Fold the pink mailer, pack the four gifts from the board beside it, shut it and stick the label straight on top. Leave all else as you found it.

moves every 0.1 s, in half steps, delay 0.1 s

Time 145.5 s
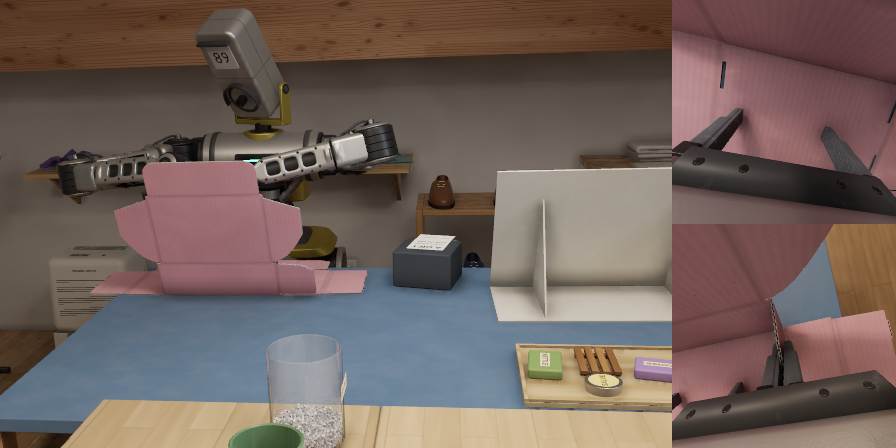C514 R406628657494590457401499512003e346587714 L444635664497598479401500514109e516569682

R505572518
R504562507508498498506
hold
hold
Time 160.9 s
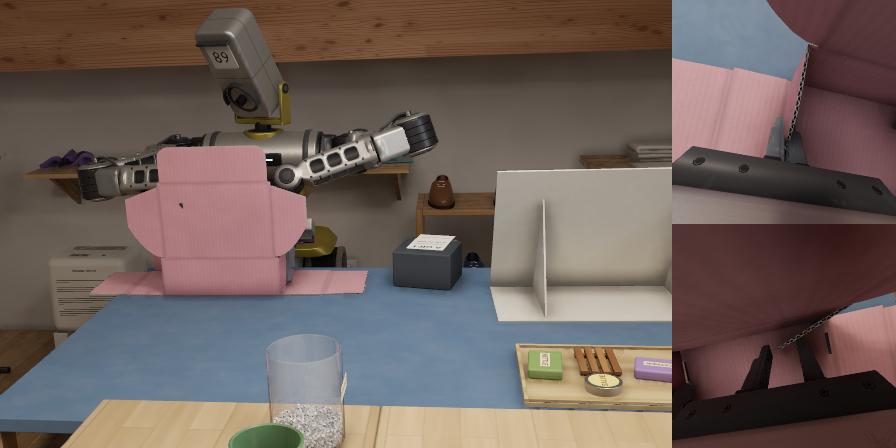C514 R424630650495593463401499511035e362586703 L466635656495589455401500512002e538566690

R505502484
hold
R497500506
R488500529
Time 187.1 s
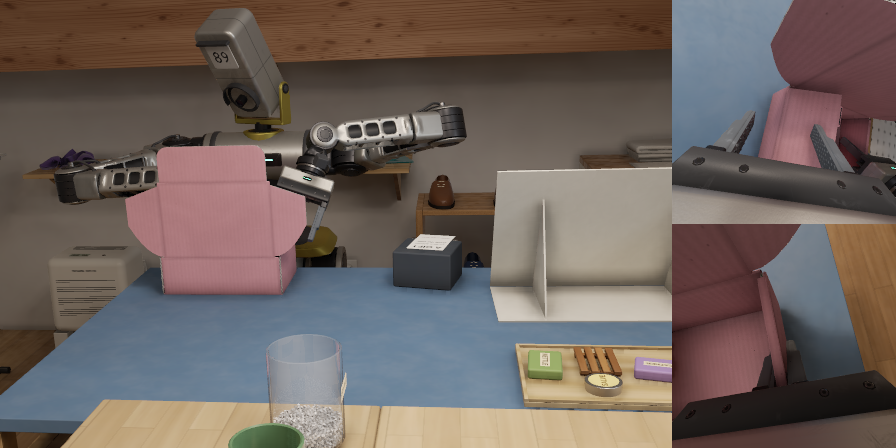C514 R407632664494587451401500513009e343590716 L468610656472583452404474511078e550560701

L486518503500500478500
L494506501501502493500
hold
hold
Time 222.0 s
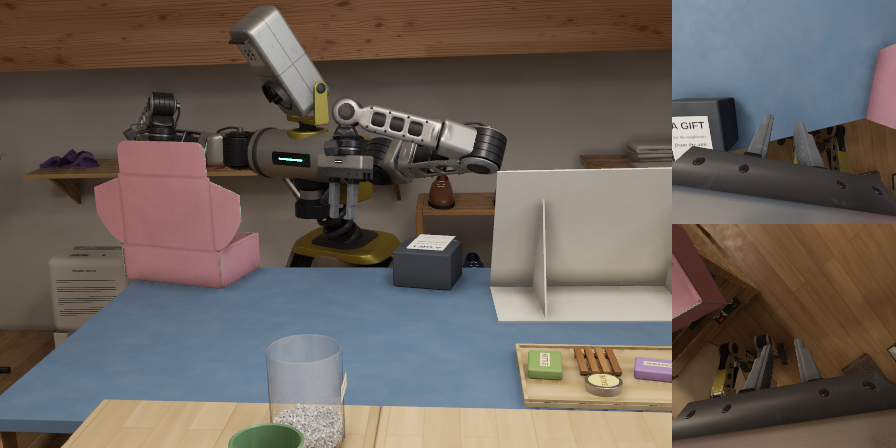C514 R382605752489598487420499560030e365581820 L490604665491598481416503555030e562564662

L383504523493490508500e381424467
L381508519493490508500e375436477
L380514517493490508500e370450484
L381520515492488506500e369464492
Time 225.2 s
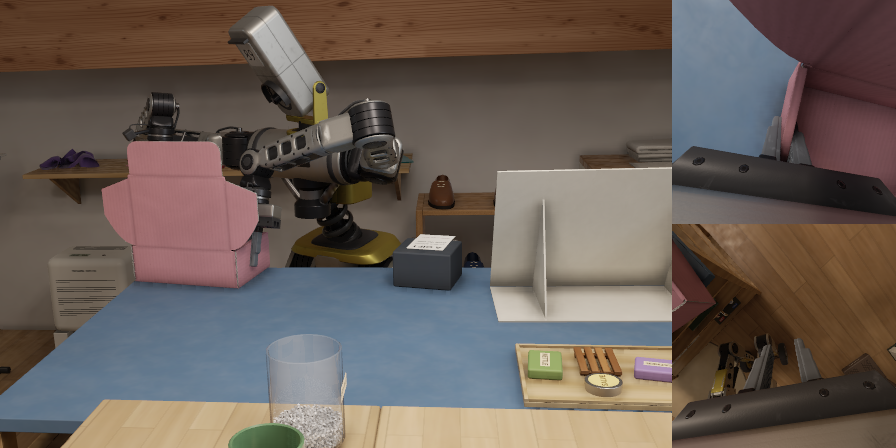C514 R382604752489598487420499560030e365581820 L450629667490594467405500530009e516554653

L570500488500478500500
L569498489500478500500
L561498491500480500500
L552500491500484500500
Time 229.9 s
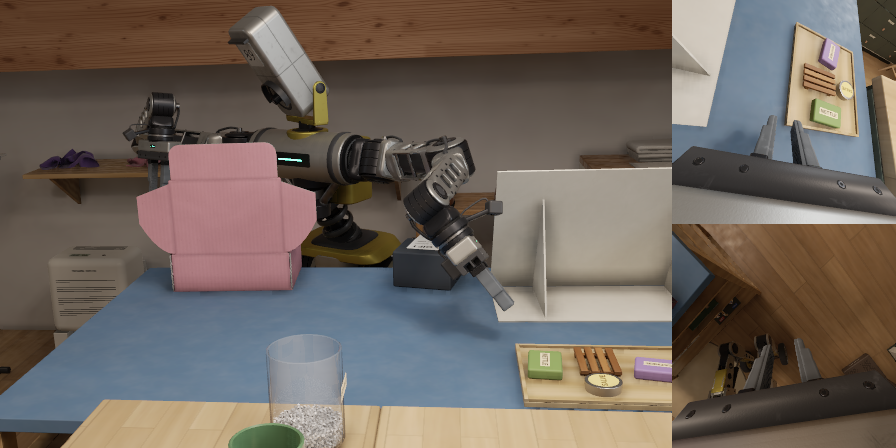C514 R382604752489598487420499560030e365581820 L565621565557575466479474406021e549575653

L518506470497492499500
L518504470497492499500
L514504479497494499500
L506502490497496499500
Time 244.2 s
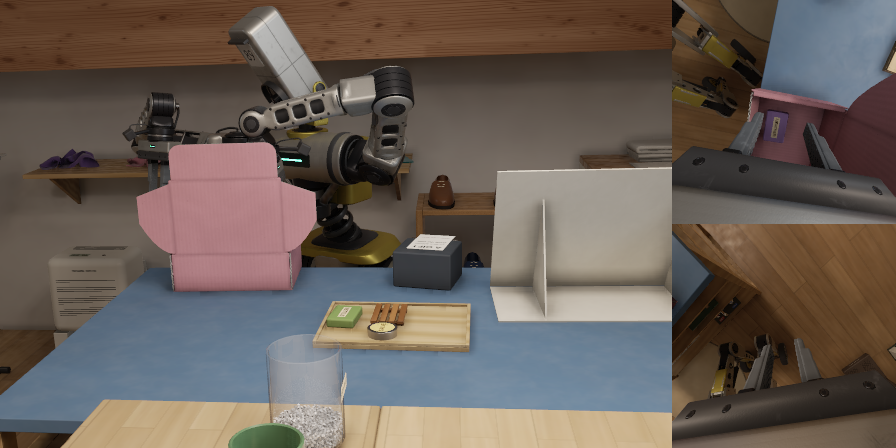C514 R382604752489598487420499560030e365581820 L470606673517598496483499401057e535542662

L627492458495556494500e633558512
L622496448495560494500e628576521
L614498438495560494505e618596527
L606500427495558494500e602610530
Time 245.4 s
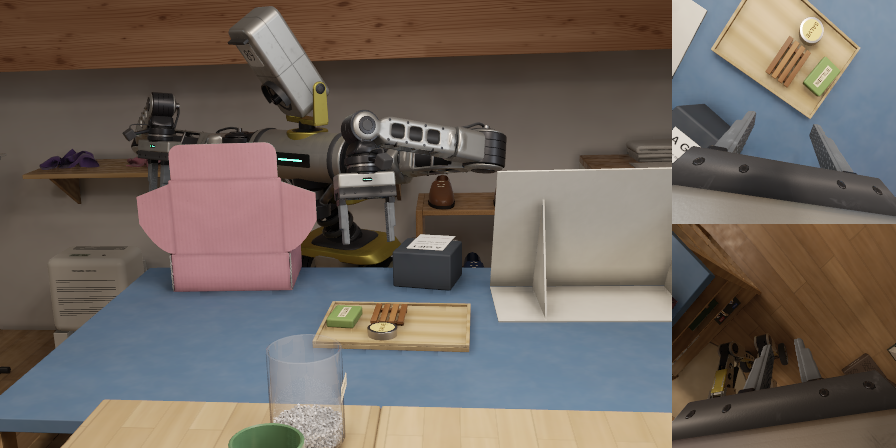C514 R382604752489598487420499560030e365581820 L507607617501595470401497490080e568569665

L458534389492554497500
L457564418494542497500
L468564451495526498500
L484536479497512499500
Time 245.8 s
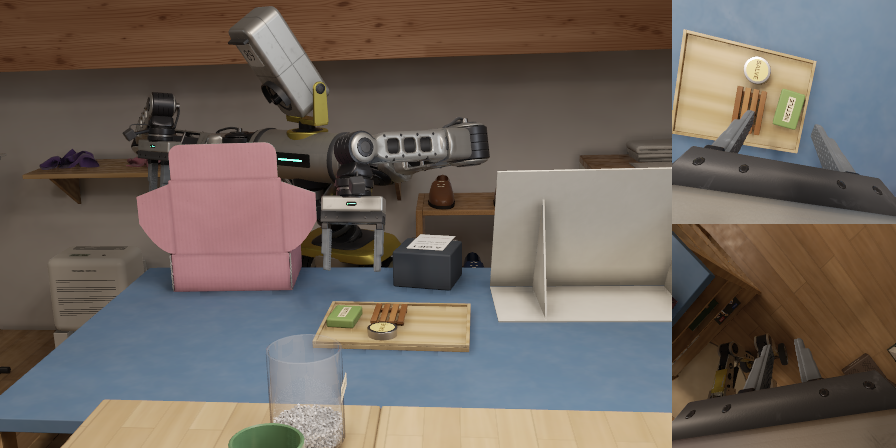C514 R382604752489598487420499560030e365581820 L498617597492594468403500524080e559568659

hold
hold
hold
L498534501498498501492
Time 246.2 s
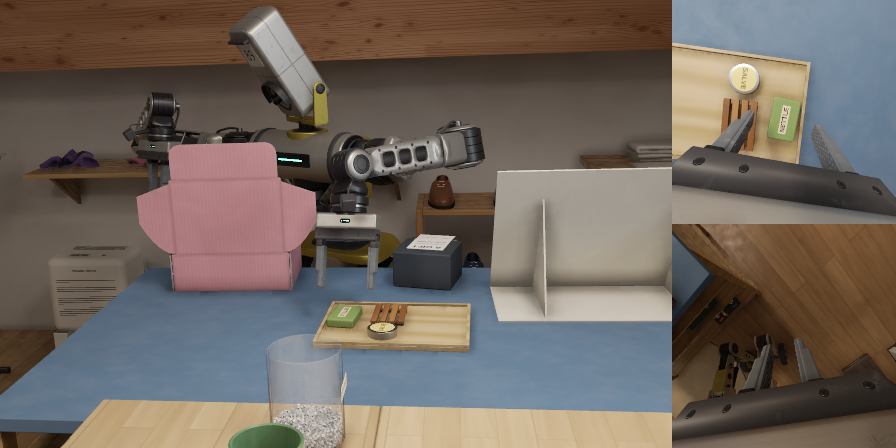C514 R382604752489598487420499560030e365581820 L497619596491594467404500527080e558568659

L496564502
L498566501
L498546501
L498524501
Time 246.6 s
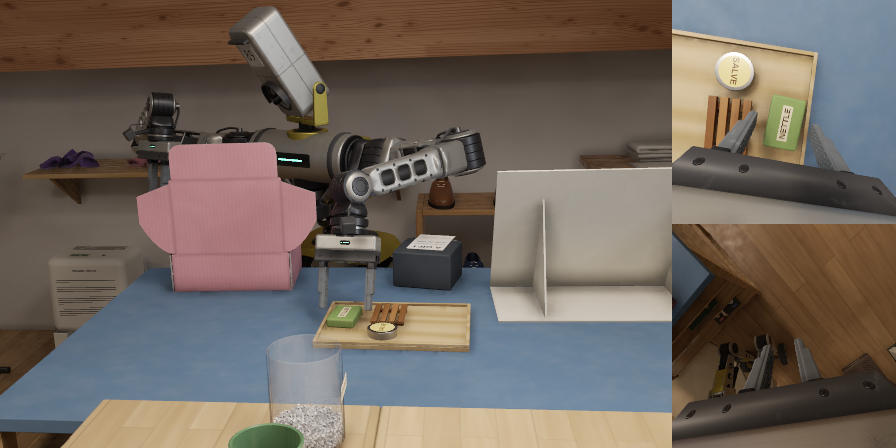C514 R382604752489598487420499560030e365581820 L496631596491594467404500526072e558572658

hold
hold
L500498500500500500464
hold
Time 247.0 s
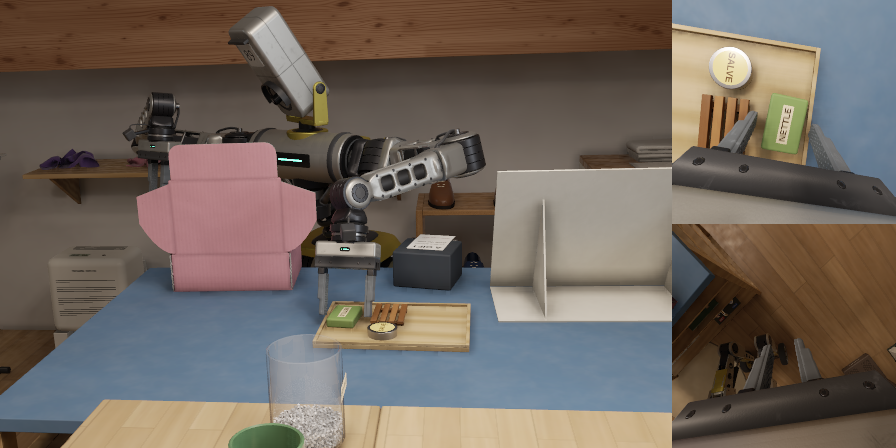C514 R382604752489598487420499560030e365581820 L496632596491594467404500526067e558572658

L500500500
hold
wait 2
L502440504
L504382512
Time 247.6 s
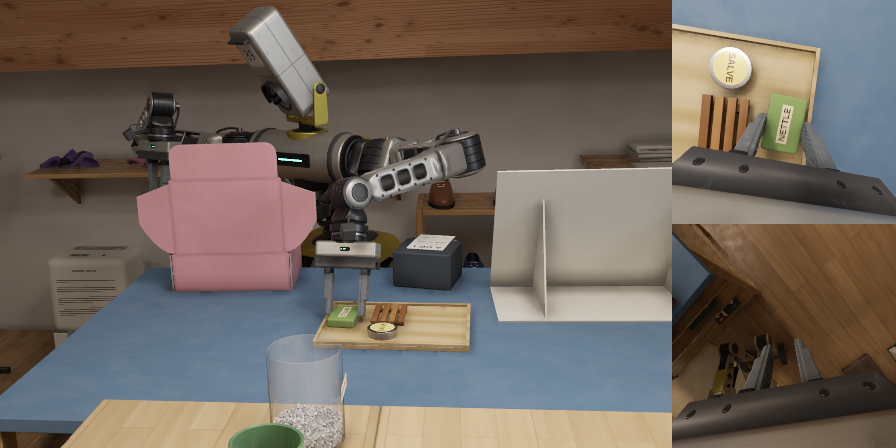C514 R382604752489598487420499560030e365581820 L497631596492594467404501526049e559571658

L512374550500496500500
L525404586502492499500
L536444617502490499500
L538474634502492499500
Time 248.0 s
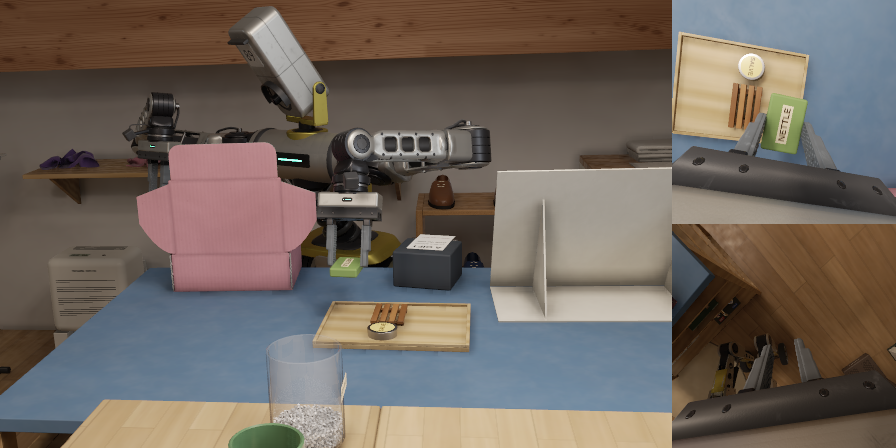C514 R382604752489599487420499560030e365581820 L500608609492594466403500523049e567571664

L539488640500492500500
L534490643500492500500
L509492642503492501500
L477496638504492500500
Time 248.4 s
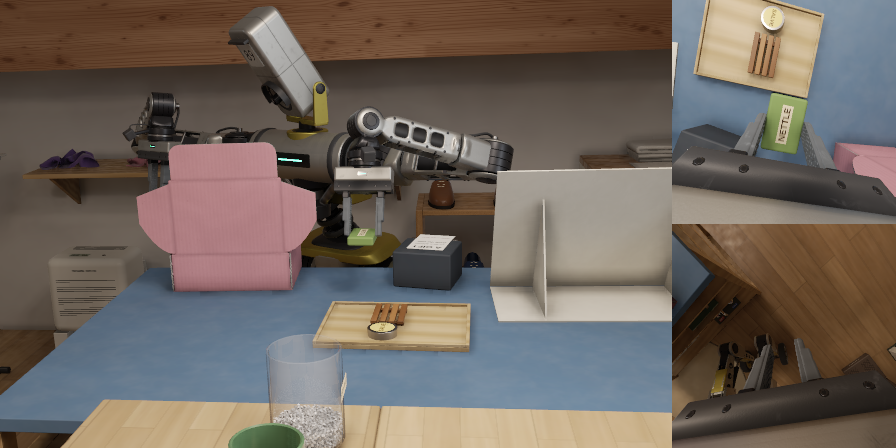C514 R382604752489599487420499560030e365581820 L508605639494593465401500517049e577580672

L438498623502490499500e457424469
L405500599502490499500e415376454
L381504566502492499500e377364451
L367508535503494501500e354386459
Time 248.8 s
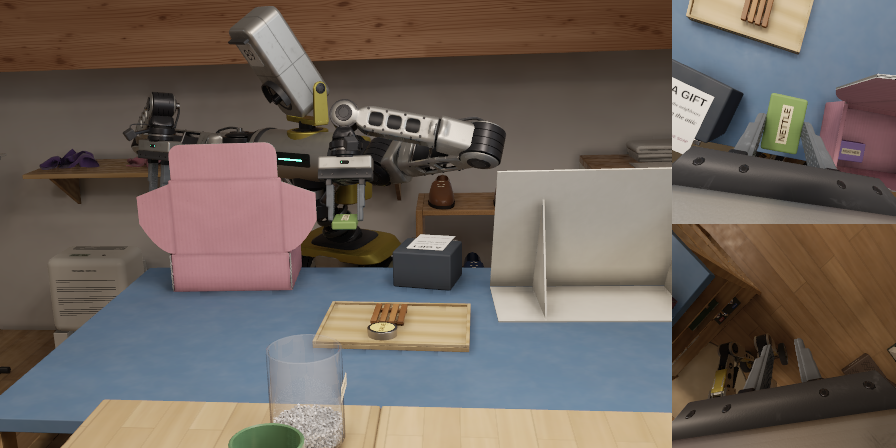C514 R382604752489598487420499560030e365581820 L493604663497594465401501510049e560558663

L360510508503496501500e346418468
L356514492e348448478
L363534484e359480481
L377560481e372506483
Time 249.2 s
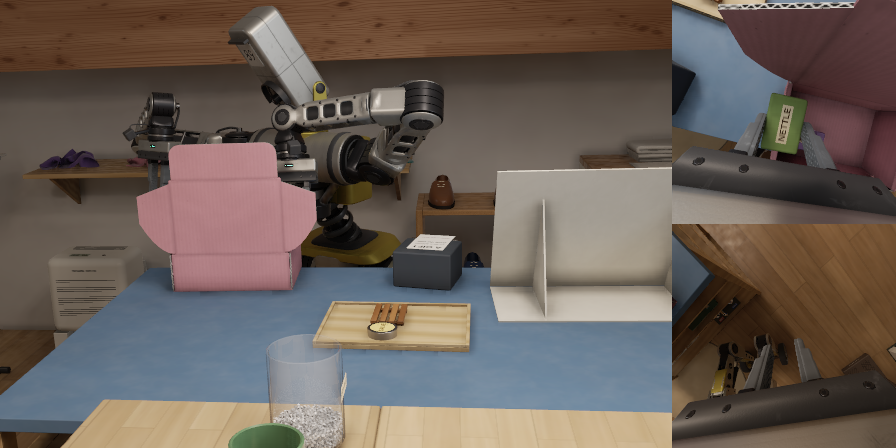C514 R382605752489598487420499560030e365581820 L463607664499594466400501508049e527545658

L416598481e404530480
L457624486499500503500e436548477
L486602494
L497560499
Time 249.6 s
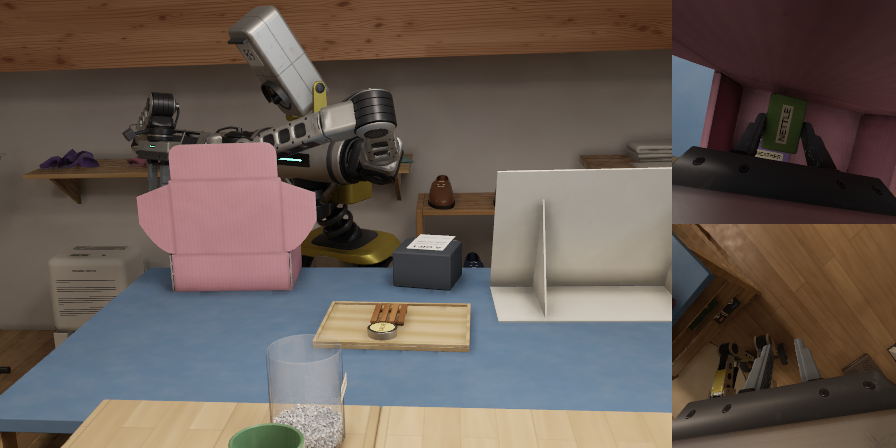C514 R382605752489598487420499560030e365581820 L448628661499594466400501507049e512553654

L500526500
L500510500
hold
hold
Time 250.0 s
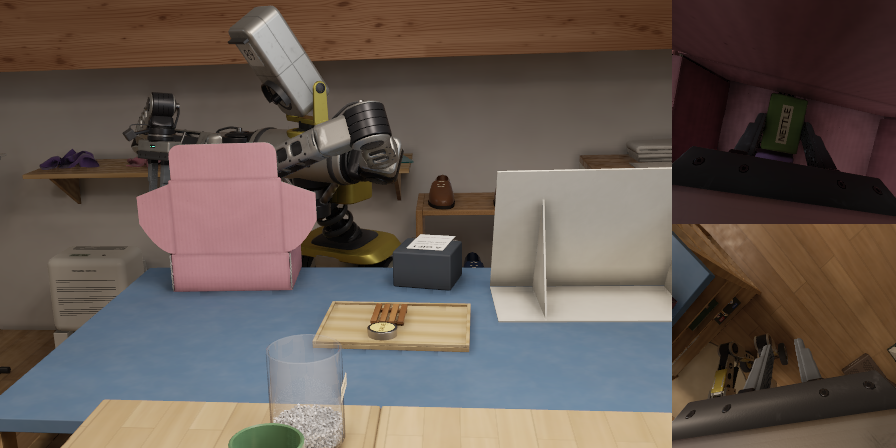C514 R382604752489598487420499560030e365581820 L448633660498594466400500508049e511555653

L500500500500500500510
L500500500500500500508
hold
hold
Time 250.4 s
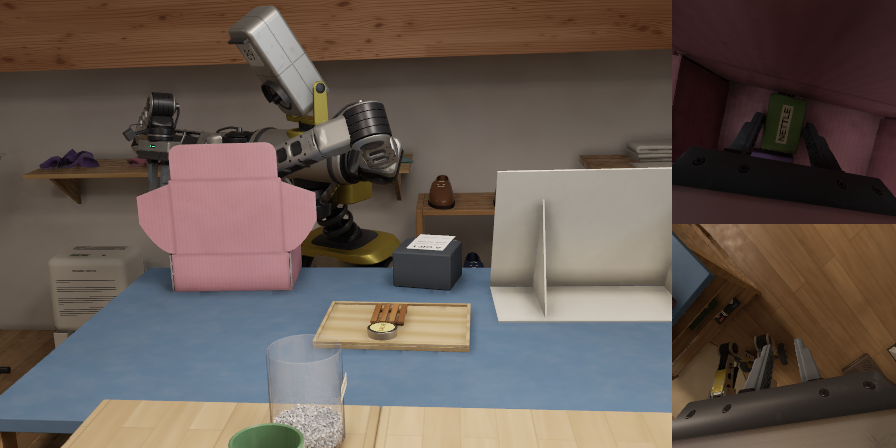C514 R382604752489598487420499560030e365581820 L448633660498594466400500508057e511555653

L500494500
L501448502
L505394504
L532378510e560446525
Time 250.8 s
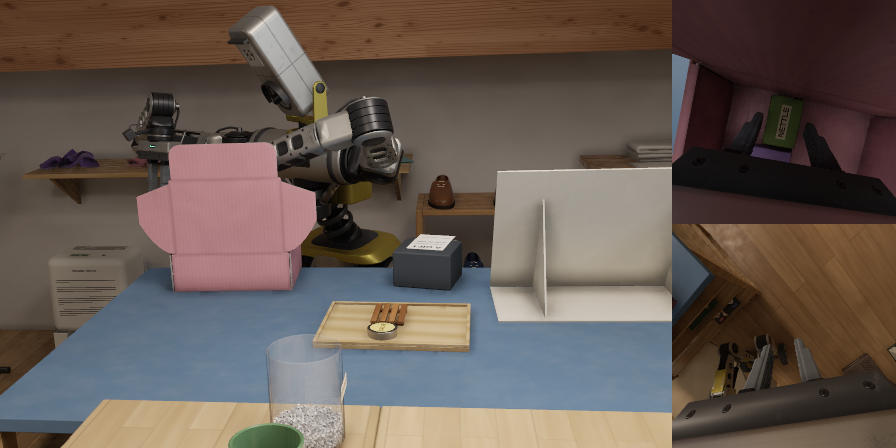C514 R382604752489598487420499560030e365581820 L448622661497594466400500508057e514550655

L568394514
L604432518502500499500
L627466519504502498500
L638486518506502499500
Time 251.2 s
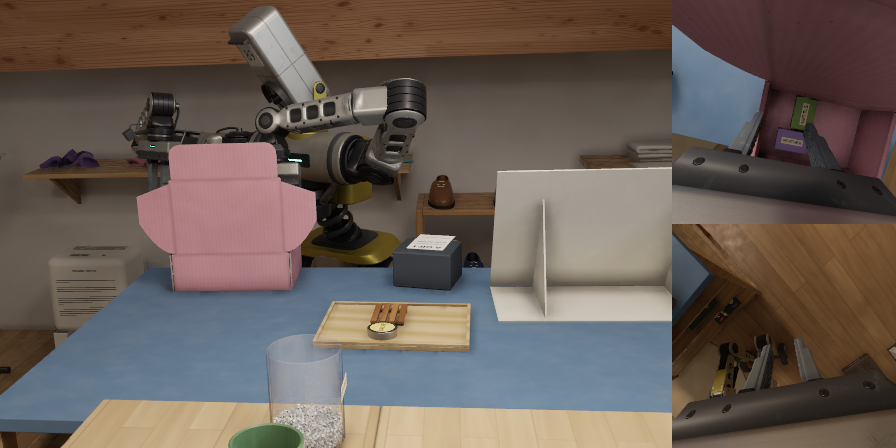C514 R382605752489598487420499560030e365581820 L468606664497594467400500509057e538547659

L640492513506502499503
L636496492507504496500
L631498466507504496506
L614502434507502496500
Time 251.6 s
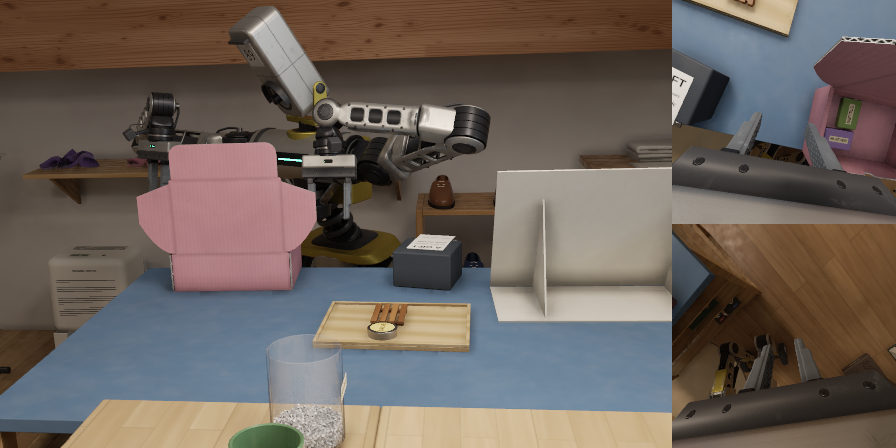C514 R382604752489599487420499560030e365581820 L497604662496596471401499511064e569567666

L595506405507502496505
L566512384507504496500
L542514370505504497506
L527516362505502497500
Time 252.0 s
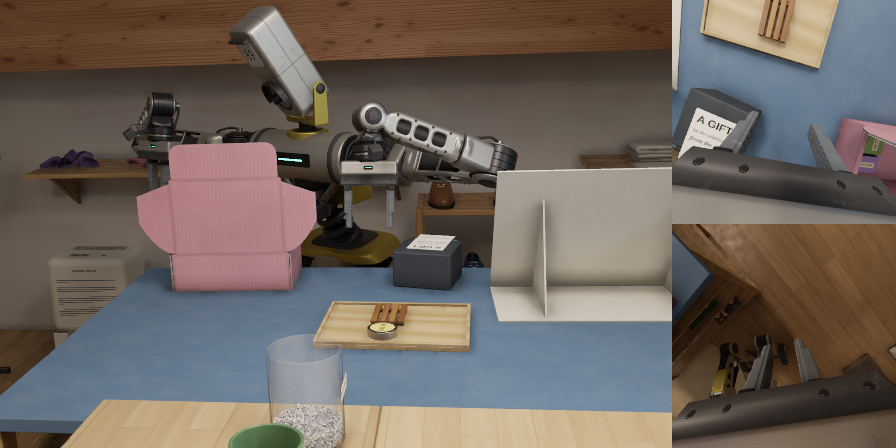C514 R382604752489598487420499560030e365581820 L512606639496597477401499514075e577581672

L522516360505502497505e475468479
L521516358505504497500
L522516360503504496500
L518548383503502496500
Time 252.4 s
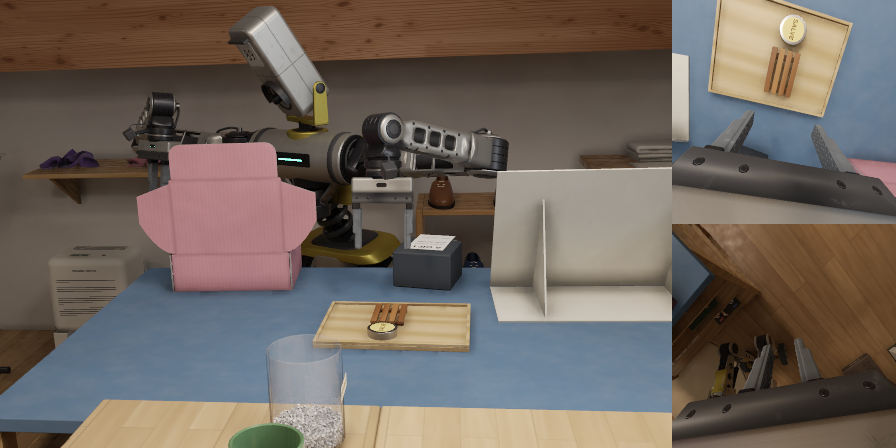C514 R382604752489598487420499560030e365581820 L516609609497598482401500517080e570573666

L514574409502502499500
L511560447
L505526479
hold
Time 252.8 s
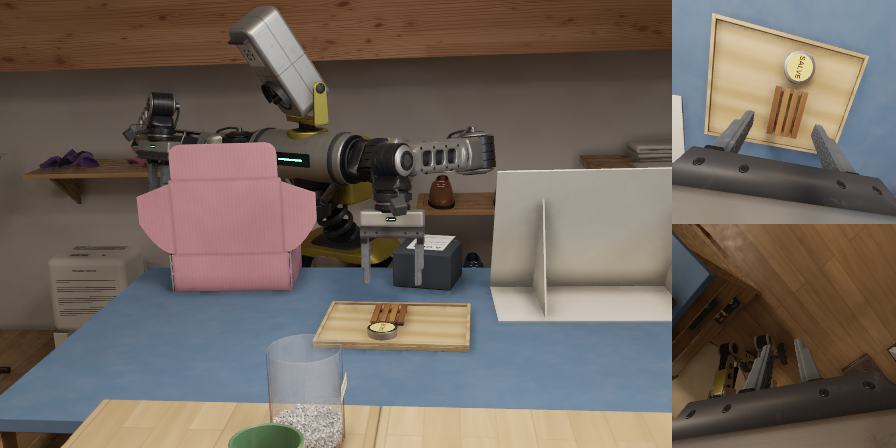C514 R382604752489598487420499560030e365581820 L518619597496599484402499518080e565572662

hold
hold
hold
L494540501
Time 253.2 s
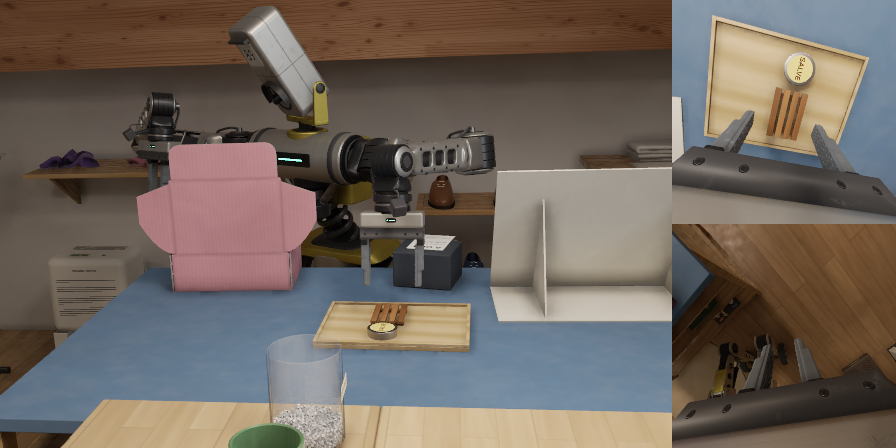C514 R382604752489598487420499560030e365581820 L518619597497598483402500518080e565572662

L488576504
L492574502
L498548501
L500524500
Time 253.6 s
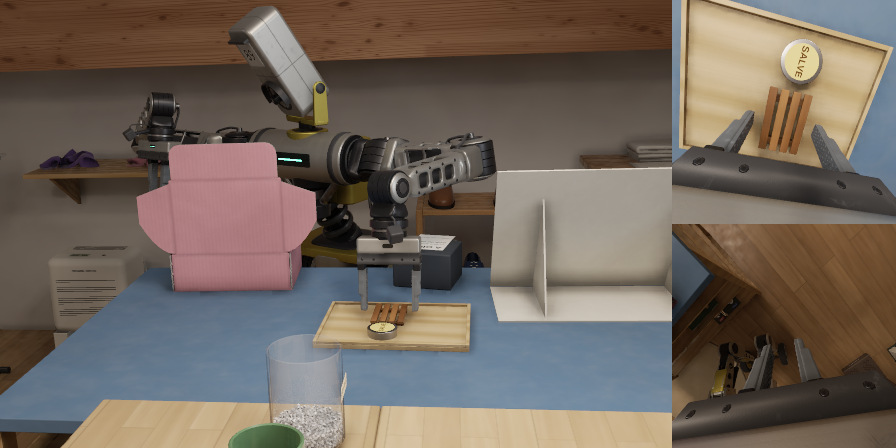C514 R382604752489598487420499560030e365581820 L516633597497599483402500517080e565575661

hold
hold
L500500500500500500464
hold
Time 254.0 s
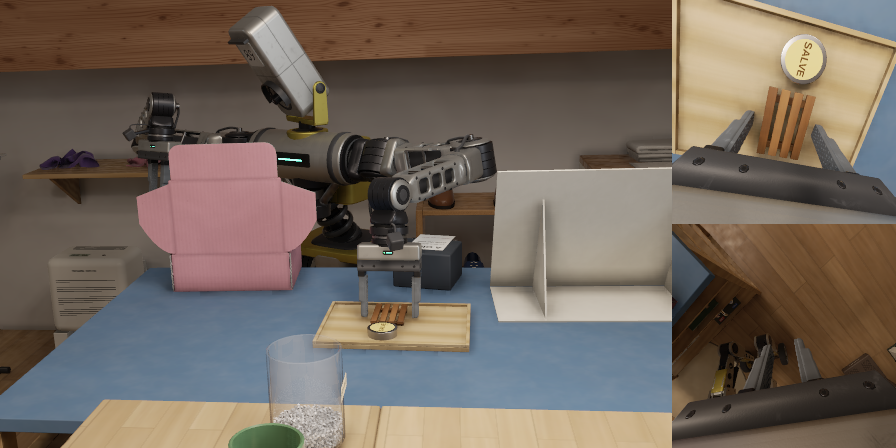C514 R382604752489598487420499560030e365581820 L516634597497598483402500517063e565575661

hold
hold
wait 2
L499440503
L499384507500496500500
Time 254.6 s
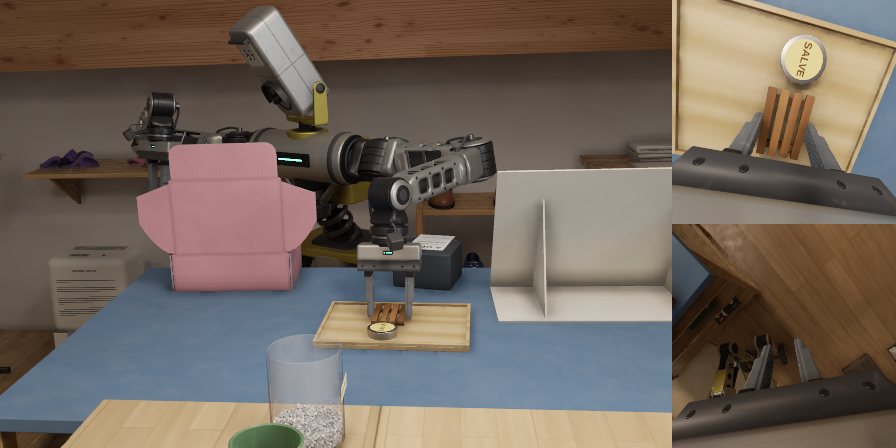C514 R382604752489599487420499560030e365581820 L516630597497599483402500517057e565575662

L496374531500478500500
L492402558502460499500
L490438593500448500500
L487466622500442500500
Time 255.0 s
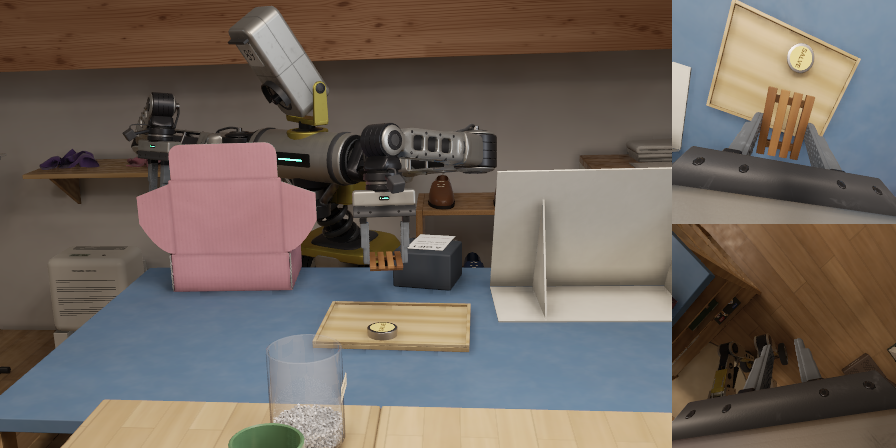C514 R382605752489599487420499560030e365581820 L515608609501598482400500492057e568572664

L485484636502440499500
L484490642502440499500
L480492643502440499500
L474494640503438501500
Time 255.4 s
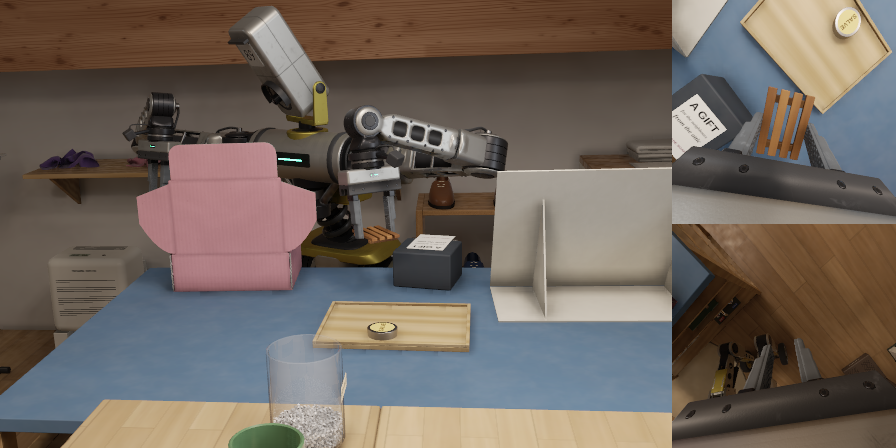C514 R382604752489599487420499560030e365581820 L512605639509598484413500450057e572575668

L451494627503438501500e471456484
L423496612503438501500e440422471
L397500592503438501500e404402462
L379504570503438501500e375402464
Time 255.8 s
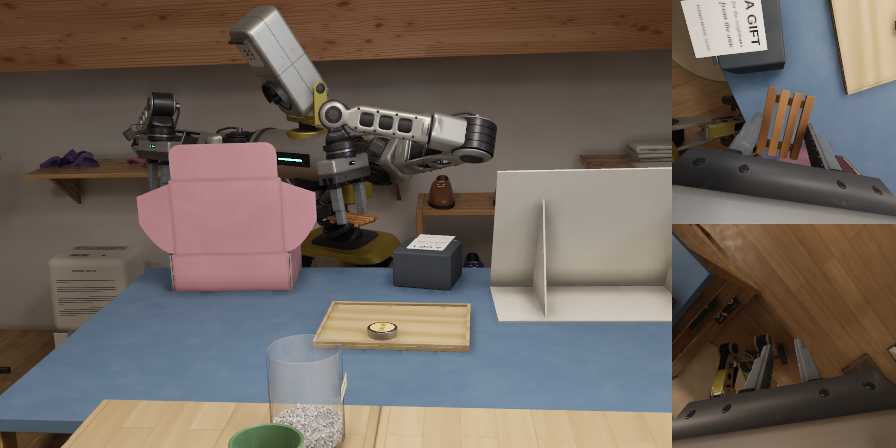C514 R382604752489598487420499560030e365581820 L497604663515598489444499417057e560560662

L366506550503440501500e356416471
L358508536501442502500e349434484
L356508526499450503500e351452495
L356508523499462503500e353470504
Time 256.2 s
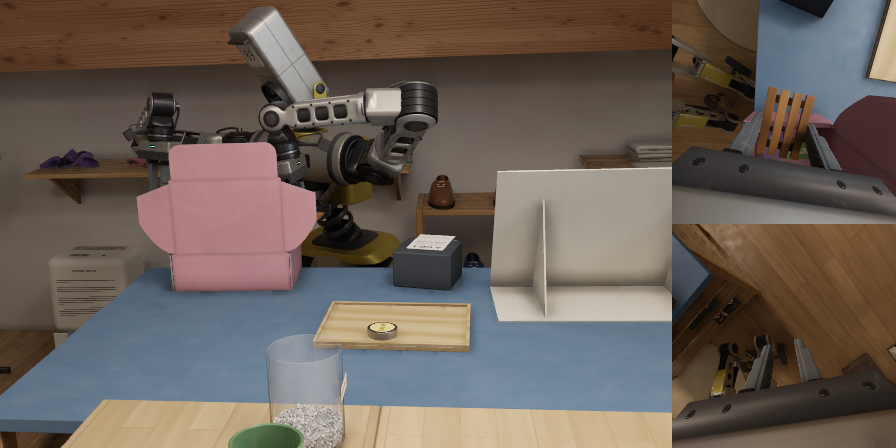C514 R382604752489598487420499560030e365581820 L467605671518598497483500401057e528545658

L356510523501478502500e355486512
L358516522e360502521
L369540521
L389572517
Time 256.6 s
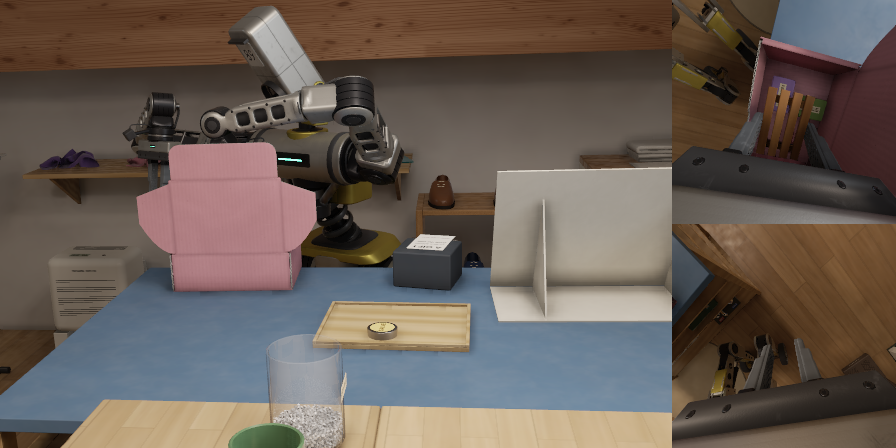C514 R382605752489598487420499560030e365581820 L438610676519598499492500400057e498545662

L430608509
L469626505
L492600502
L498558501
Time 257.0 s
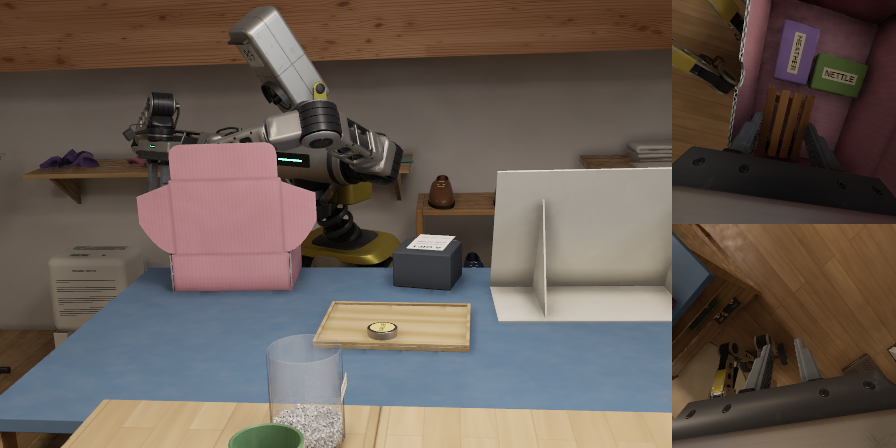C514 R382604752489598487420499560030e365581820 L429632678518598499492500400057e486556662

L498524501
hold
hold
hold
L499500498500500500510
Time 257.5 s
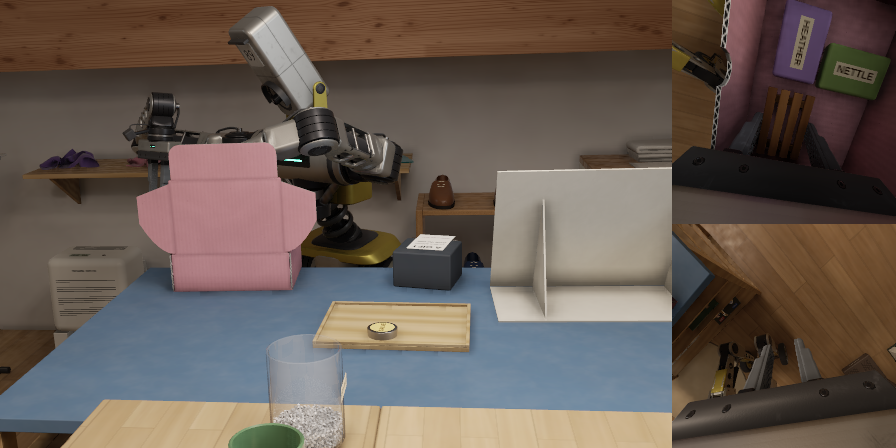C514 R382604752489598487420499560030e365581820 L429635678518598499492500400057e485558661

L499500498500500500508
hold
hold
L500470500e505478506
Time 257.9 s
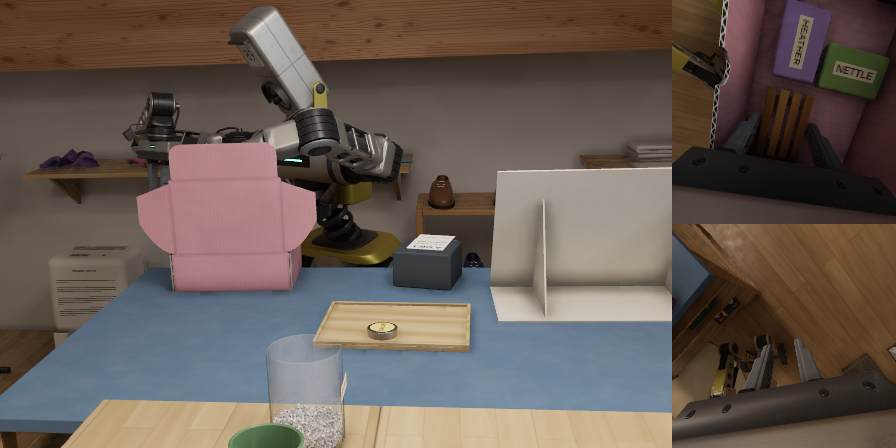C514 R382604752489598487420499560030e365581820 L429635678518598499492500400065e485558661

L500414500
L517378498
L546380494
L579408488
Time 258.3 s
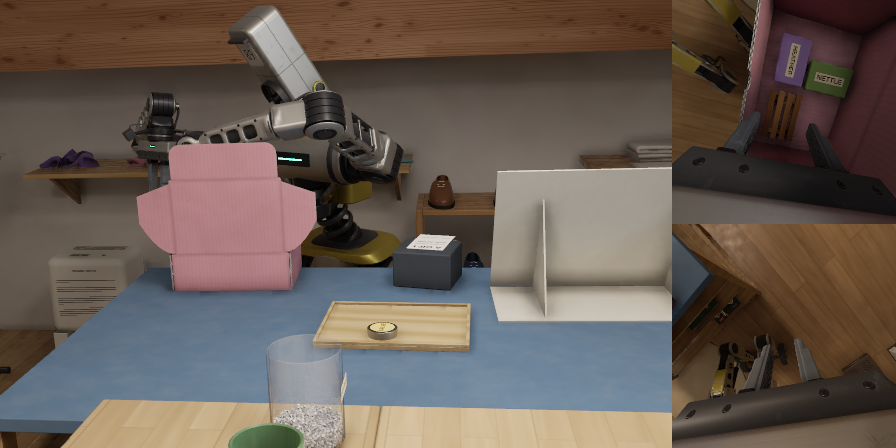C514 R382605752489599487420499560030e365581820 L433613677517598498492500400065e493547663

L612448485
L632478481499508498500e629486480
L638492480498522496500e632500485
L638494480497532495500e633514491
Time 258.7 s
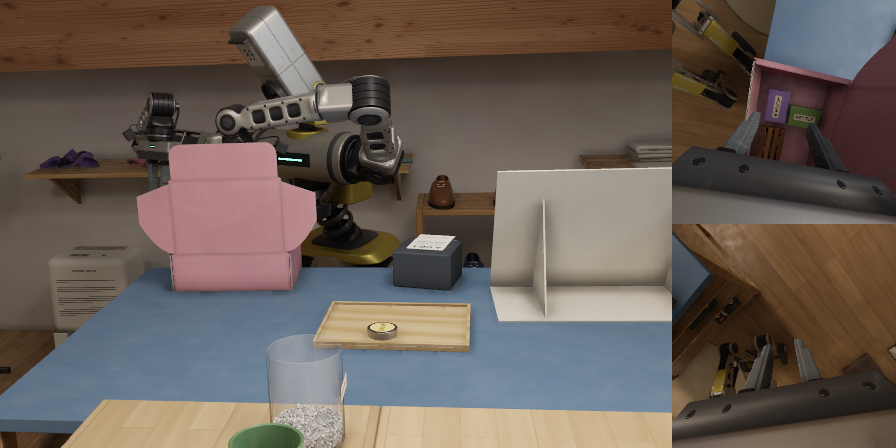C514 R382605752489599487420499560030e365581820 L459606673517598496485499401065e520543659

L639494477497536495500e635528499
L637496473497538495500e640542508
L636498467497540495500e638560518
L633498456496540493503
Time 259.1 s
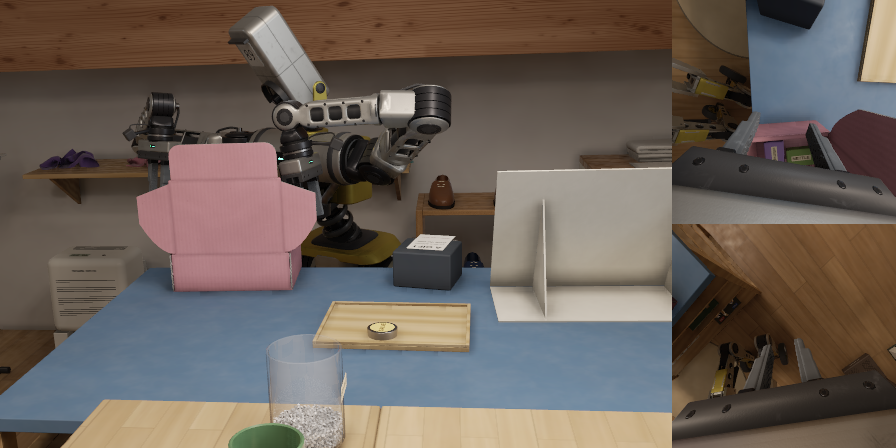C514 R382604752489598487420499560030e365581820 L489604667517598489458497409065e550553660

L626500443496540493500
L611502424496540493506
L590504401496542493500
L562506382496542493500
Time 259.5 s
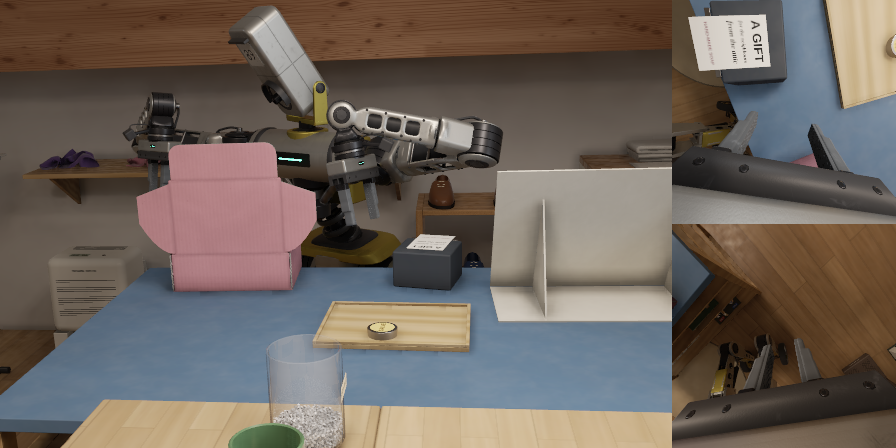C514 R382604752489598487420499560030e365581820 L512604651516597481433496426071e572573668

L533510368495540494500
L511512361495540494505
L503512359495540494500e477480483
L500510358495540494500e470476477
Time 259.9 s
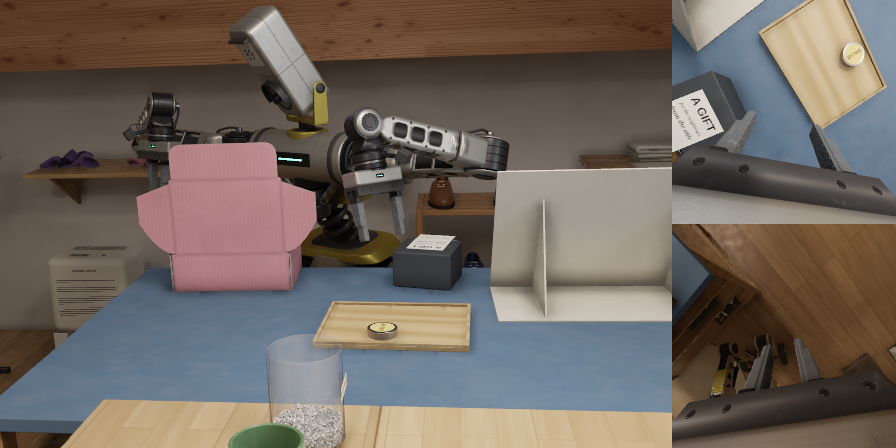C514 R382605752489598487420499560030e365581820 L516607622512596475414498449076e571574667

L500508358493540495500e464476474
L500512358493540495504e455474469
L500512358494538497500e444472466
L494530372494534497500
